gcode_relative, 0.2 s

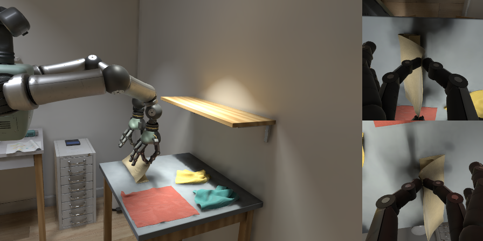R 606 -104 101, -6 -1 -100, -100 -1 6, 0, tips 0 -9 145, 23 78 145, 0 7 148, -23 78 145. L 602 112 111, -5 0 -100, 100 1 -5, 0, tips 0 8 146, 23 -78 145, 0 -7 148, -23 -87 141. Base. Camera 243 -1187 560, 42 88 -22, 91 -42 7

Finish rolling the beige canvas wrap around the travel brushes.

T1 G91 G1 X6.3 Y0.3 Z-5.0 A0.1 B0.5 C0.0 S0.0
T2 G91 G1 X7.3 Y0.1 Z-5.9 A0.1 B0.5 C0.0 S0.0
